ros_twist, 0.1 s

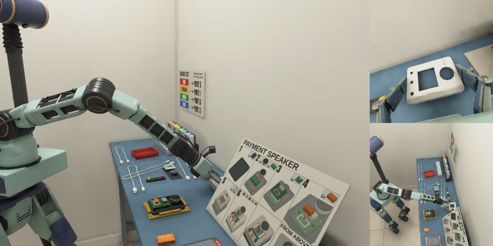R 738 362 847, 60 43 -68, 58 -82 -1, 124. Base. Camera 898 -672 1348, -30 93 -22, 95 31 0

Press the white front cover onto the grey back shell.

twist: {linear: {x: -0.021, y: 0.008, z: 0.110}, angular: {x: -0.02, y: -0.01, z: 0.44}}
gripper: {position: 0.115}
cmd_vel: {linear: {x: 0.000, y: 0.000}, angular: {z: 0.00}}
